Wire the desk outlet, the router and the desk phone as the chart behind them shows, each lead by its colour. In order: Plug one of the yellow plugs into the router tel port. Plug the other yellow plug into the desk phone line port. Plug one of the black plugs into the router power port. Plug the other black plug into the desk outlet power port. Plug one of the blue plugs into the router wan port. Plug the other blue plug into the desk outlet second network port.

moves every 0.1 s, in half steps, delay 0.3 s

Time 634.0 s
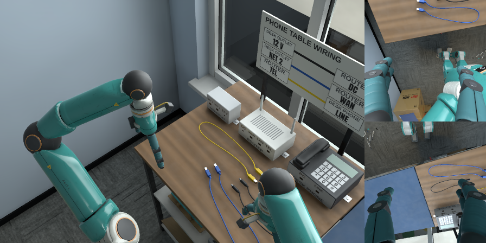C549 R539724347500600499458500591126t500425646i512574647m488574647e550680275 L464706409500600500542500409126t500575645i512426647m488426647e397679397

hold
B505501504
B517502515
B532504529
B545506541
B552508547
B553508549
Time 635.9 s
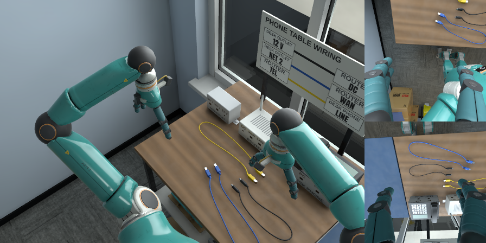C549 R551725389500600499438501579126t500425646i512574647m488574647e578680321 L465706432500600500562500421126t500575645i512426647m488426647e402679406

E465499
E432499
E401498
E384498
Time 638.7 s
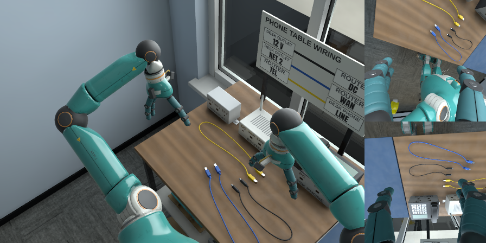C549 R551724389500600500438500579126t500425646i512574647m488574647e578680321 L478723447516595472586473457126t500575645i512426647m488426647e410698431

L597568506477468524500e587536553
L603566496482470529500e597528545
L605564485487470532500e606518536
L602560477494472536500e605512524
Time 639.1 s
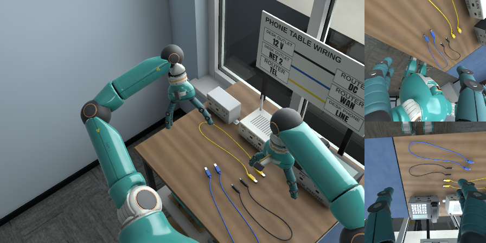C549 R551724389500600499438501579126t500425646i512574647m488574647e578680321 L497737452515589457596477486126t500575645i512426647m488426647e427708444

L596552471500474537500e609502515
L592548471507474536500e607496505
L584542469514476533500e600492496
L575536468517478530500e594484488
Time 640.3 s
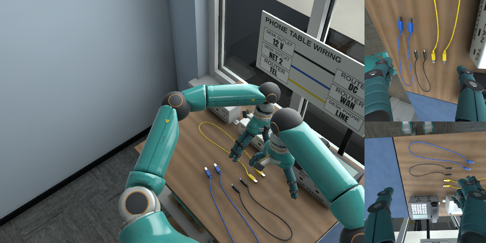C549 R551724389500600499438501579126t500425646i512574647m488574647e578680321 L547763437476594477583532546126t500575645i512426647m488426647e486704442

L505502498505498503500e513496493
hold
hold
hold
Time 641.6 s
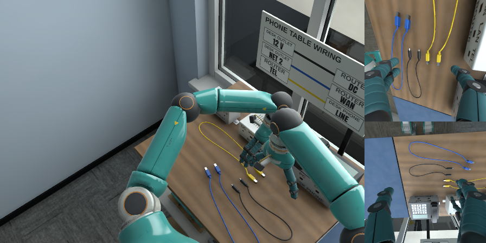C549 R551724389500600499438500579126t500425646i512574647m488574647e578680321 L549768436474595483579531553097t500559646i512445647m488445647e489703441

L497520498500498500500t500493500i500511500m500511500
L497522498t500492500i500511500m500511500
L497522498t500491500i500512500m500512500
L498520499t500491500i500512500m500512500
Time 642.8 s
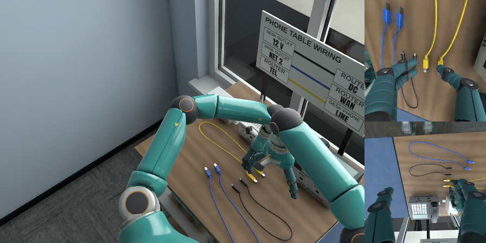C549 R551724389500600499438500579126t500425646i512574647m488574647e578680321 L547781435474595482578531554034t500529646i512478647m488478647e488709443

L500504500t500487497i500507498m500507498
Lt500503502i500494502m500494502
hold
Lt500506502
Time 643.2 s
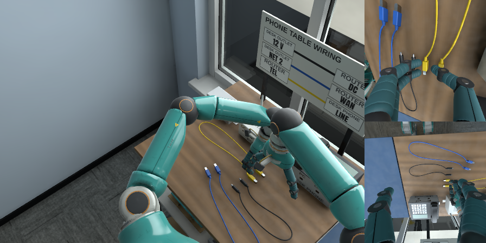C549 R551724389500600499438500579126t500425646i512574647m488574647e578680321 L546783435474595482578531555018t500519644i512484645m488484645e488710443

Lt500497501i500503501m500503501
L500502500t500496500
L501506498t500495500i500505500m500505500
L500510496t500497499i500503499m500503499
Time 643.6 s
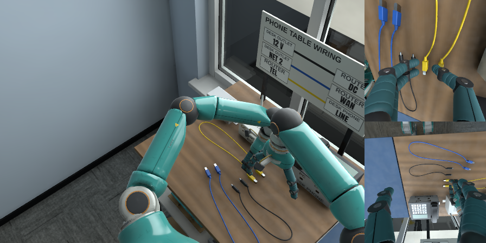C549 R551724389500600499438500579126t500425646i512574647m488574647e578680321 L547783434475595482578531555022t500520646i512481647m488481647e488710443

L500510496t500487495i500510496m500510496
L501510498t500497499i500503499m500503499
L501508498t500491496i500508497m500508497
L500508496t500505503i500496502m500496502
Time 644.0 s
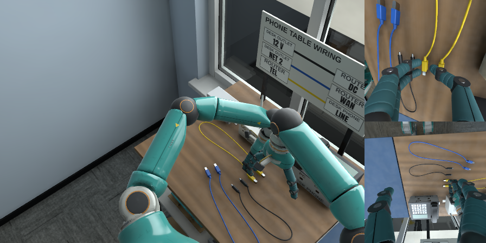C549 R551724389500600499438500579126t500425646i512574647m488574647e578680321 L547785434475595482578531555006t500512643i512489645m488489645e488710443

L500508496500498500500
L501508498
L501508498i500498501m500498501
L500506496
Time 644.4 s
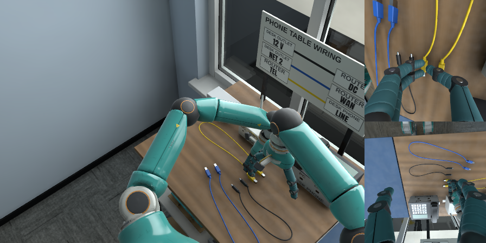C549 R551724389500600499438500579126t500425646i512574647m488574647e578680321 L547786433475595482577531556010t500514645i512487646m488487646e489711443

L500506496
L502506497
L502506497
L500506496
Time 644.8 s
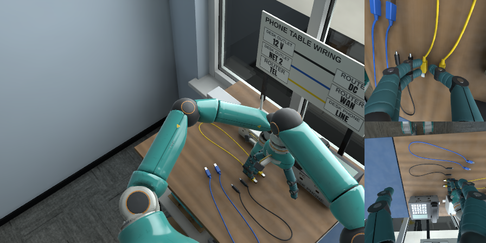C549 R551724389500600499438500579126t500425646i512574647m488574647e578680321 L547788432475595482577531556012t500515646i512486647m488486647e489712443

L500500500
hold
hold
hold
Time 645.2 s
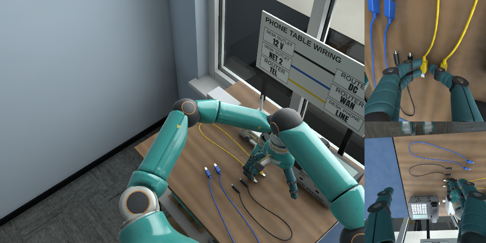C549 R551724389500600499438500579126t500425646i512574647m488574647e578680321 L547788432475595482577531556012t500515646i512486647m488486647e489712443

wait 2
L498504499
L498508499
L495510497501500498500
L490510492503500495500
L487510490508500490500
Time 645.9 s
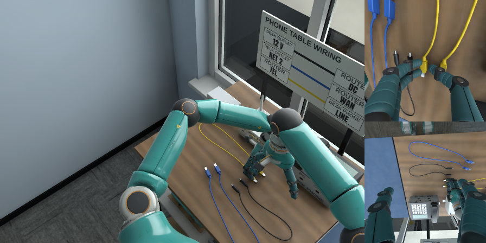C549 R551724389500600499438500579126t500425646i512574647m488574647e578680321 L547788432475595482577531556012t500515646i512486646m488486647e489712443

L486510492511500485500
L488510493513500480500
L488508493517500477500
L488506493517500477500
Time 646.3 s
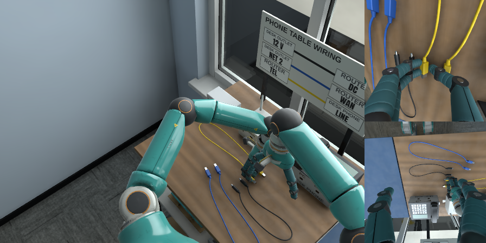C549 R551724389500600499438500579126t500425646i512574647m488574647e578680321 L545789430480597485579525556013t500515646i512485647m488485647e484710445

L490506494516500479500i500502499m500502499
L495506497510500487500t500499500i500502499
L498504499
hold
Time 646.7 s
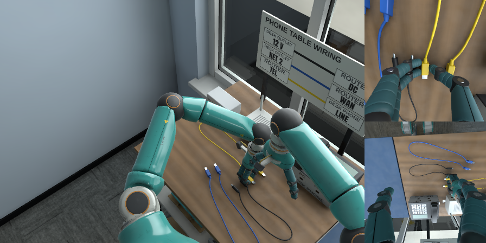C549 R551724389500600499438500579126t500425646i512574647m488574647e578680321 L543790429498600499581502558013t500516646i512486647m488486647e475707447

hold
hold
Lt500491497i500506498m500506498
L498502499500500500500t500483492i500512495m500512495
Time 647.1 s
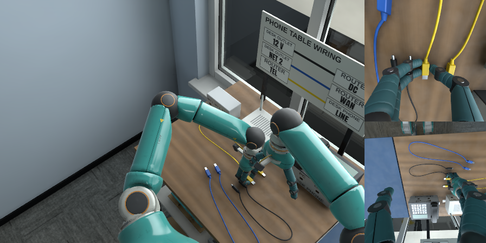C549 R551724389500600499438500579126t500425646i512574647m488574647e578680321 L543790429500600500581500558013t500516646i512486646m488486646e474707447

Lt500476488i500518492m500518492
Lt500478489
L500500500500498500500
L500494500500496500500
L500486500500490500500
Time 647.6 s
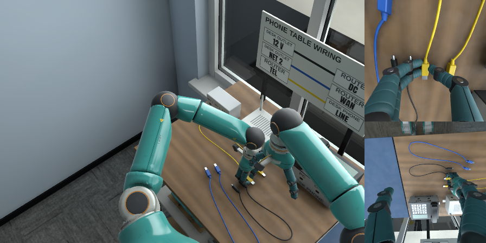C549 R551724389500600499438500579126t500425646i512574647m488574647e578680321 L543790429500600500581500558009t500513645i512487646m488487646e474707447

L499480502500480500500
L500476504500470500500
L500474504500458500500
L501474507500450500500e496482495
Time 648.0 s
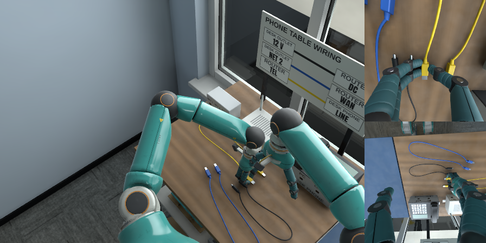C549 R551724389500600499438500579126t500425646i512574647m488574647e578680321 L543789429500600500578500563009t500513645i512487646m488487646e473706447

L499474511499448502500e496482495
L499476511499446502500e493484496
L499478511500446500500
L498480512500446500500
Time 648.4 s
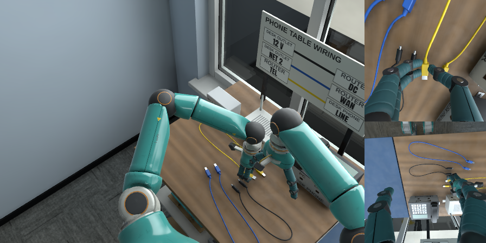C549 R551724389500600499438500579126t500425646i512574647m488574647e578680321 L543783430500600500554500584009t500513645i512487646m488487646e472703446

L497482517500446500500
L496490519500446500500
L498498520499446502500
L502504522499446502500
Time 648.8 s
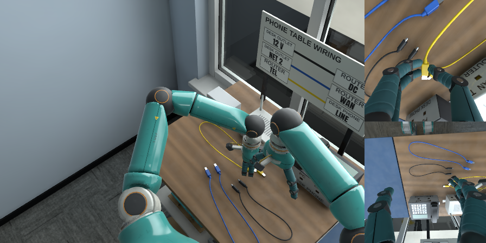C549 R551724389500600499438500579126t500425646i512574647m488574647e578680321 L542778434500600500510500599009t500513645i512487646m488487646e470701446

L505508519500446500500
L511510517500448500500e511496497
L517512519500450500500
L523514520502458501500
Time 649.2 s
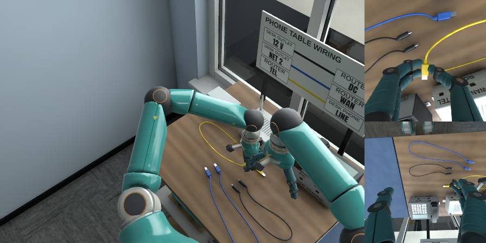C549 R551724389500600499438500579126t500425646i512574647m488574647e578680321 L542778438500600500469500595009t500513645i512487646m488487646e469701446

L523516520502468501500
L520512518500480500500
L516510513500490500500
L511506509
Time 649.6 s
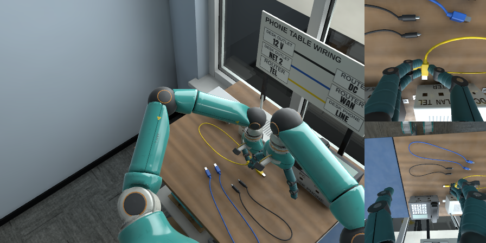C549 R551724389500600499438501579126t500425646i512574647m488574647e578680321 L546781442500600500443500582009t500513645i512487646m488487646e474701445

hold
hold
Lt500480490i500518492
hold
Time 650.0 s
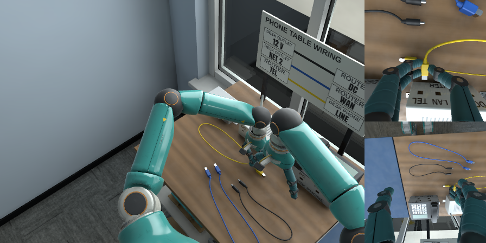C549 R551724389500600499438501579126t500425646i512574647m488574647e578680321 L549783444500600500438500578009t500513645i512487646m488487646e477703445

L502500501
L507500504
L515500506498500499500
L522500510
L524500514499502497500
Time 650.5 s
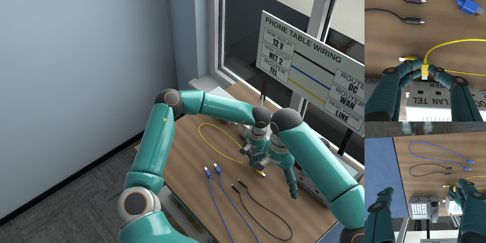C549 R551724389500600499438500579126t500425646i512574647m488574647e578680321 L550783445500600500438500578009t500513645i512487646m488487646e477703445

L527498513
L524498511
L517500507
L509500505
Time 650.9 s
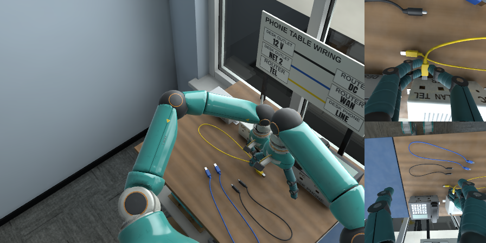C549 R551724389500600499438501579126t500425646i512574647m488574647e578680321 L555783447501600499438501579009t500513645i512487646m488487646e481704444

L503500502501502498500
hold
L500500500500500500500
hold
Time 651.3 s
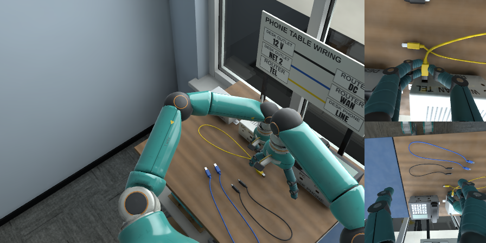C549 R551724389500600499438501579126t500425646i512574647m488574647e578680321 L557782448501600499438501579009t500513645i512487646m488487646e484705444

hold
L503500504
L505500507
L507502508
L508500507
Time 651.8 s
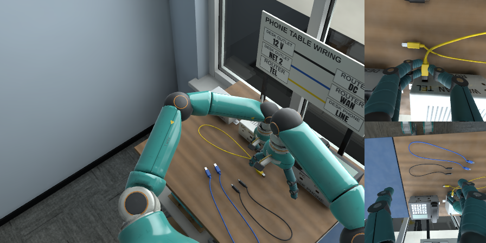C549 R551724389500600499438500579126t500425646i512574647m488574647e578680321 L558782448501600500439501579009t500513645i512487646m488487646e484705444

L508500507
L510500508
hold
hold
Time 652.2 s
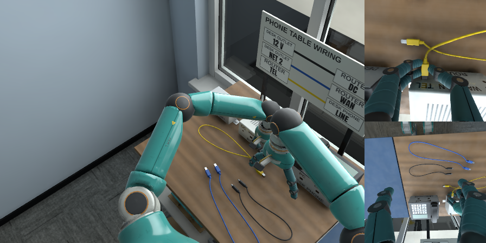C549 R551724389500600499438500579126t500425646i512574647m488574647e578680321 L559783450501600499439501579009t500513645i512487646m488487646e485706443

hold
hold
L508502507502500497500t500478489i500521490m500520491
L510502510503502495500
L512500511503502495500t500477488
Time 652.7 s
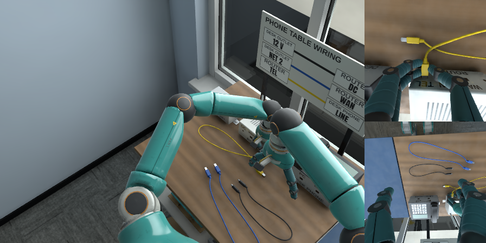C549 R551724389500600499438500579126t500425646i512574647m488574647e578680321 L559783450501600499439501579009t500513645i512487646m488487646e486706443

L514502512503502495500
L515502515504502493500
L516502516506502494500t500476486i500520491
L516502513
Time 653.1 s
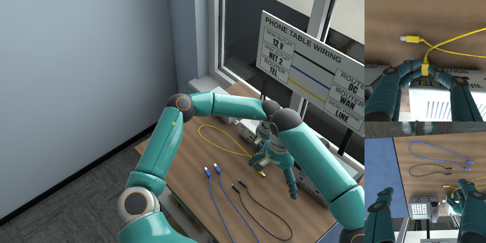C549 R551724389500600500438500579126t500425646i512574647m488574647e578680321 L560783451503600501440501580009t500513645i512487646m488487646e486706443

L514500512502500497500
hold
hold
L504502505502498497500
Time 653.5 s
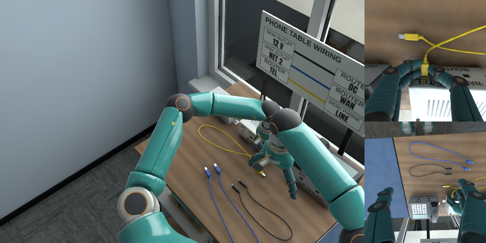C549 R551724388500600500438500579126t500425646i512574647m488574647e578680321 L561783451505600502442501581009t500513644i512487646m488487646e485706443

L498502499
L498502499
hold
hold
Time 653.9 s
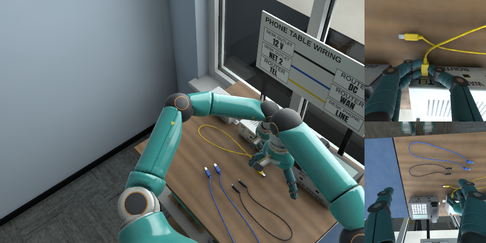C549 R551724389500600499438500579126t500425646i512574647m488574647e578680321 L560783451506600503441501581008t500513644i512487646m488487646e484706444

Lt500482491i500515494m500515494
Lt500494497i500505498m500505498
Lt500501500i500499500m500499500
Lt500502500i500498500m500498500
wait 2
L498500499
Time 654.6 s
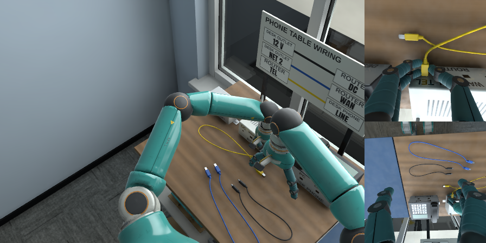C549 R551724389500600499438500579126t500425646i512574647m488574647e578680321 L560783451506600503441501581012t500514644i512485646m488486646e484706444

L495502497
L494504494
hold
L498500499
hold
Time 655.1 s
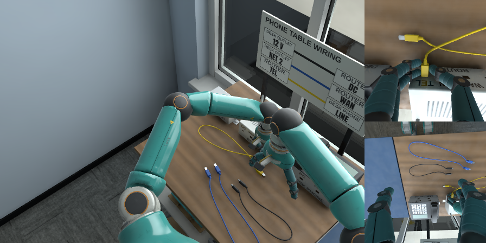C549 R551724389500600499438500579126t500425646i512574647m488574647e578680321 L559783450506600503441501581014t500515644i512484646m488484646e483706444

hold
Lt500498501i500504500m500504500
hold
Lt500502501i500504500m500501500
Li500504500m500499500
Li500504500
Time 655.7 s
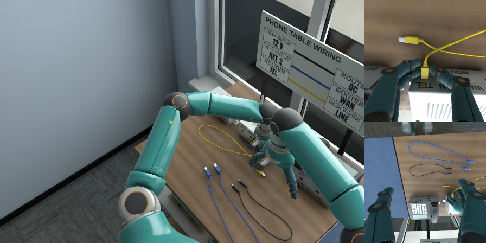C549 R551724389500600499438500579126t500425646i512574647m488574647e578680321 L559783450506600503441501581012t500515645i512486646m488485646e483706444

Li500504500
Li500505500
Lt500496499i500503499m500504499
Lt500487495i500509496m500510496
